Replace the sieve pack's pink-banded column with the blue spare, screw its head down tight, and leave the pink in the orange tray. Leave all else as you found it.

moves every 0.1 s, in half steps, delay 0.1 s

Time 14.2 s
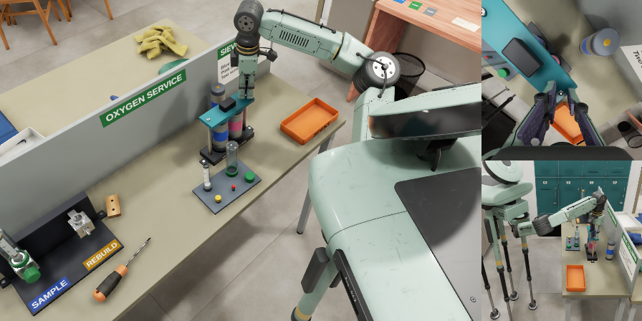C551 R513692475500600500514500599019e596653447

R501502499500618500500e500506503
R503500500500618500500
R501500499500620500500e500506503
R500498500500618500500
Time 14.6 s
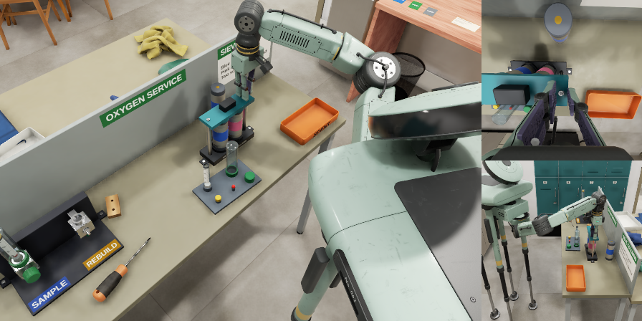C551 R513692475500600500583500556019e596653446

R499500499500616500500e499508504
R500500500500616500500
R500502497500620500500e501504501
R500500500500622500500
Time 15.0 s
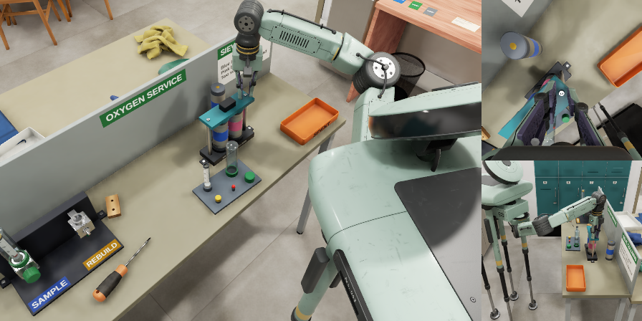C551 R513692475500600500597500477019e596653447

R499500499500620500500e500506503
R500502500500620500500
R499504499500616500500
R500502500500614500500e503496497
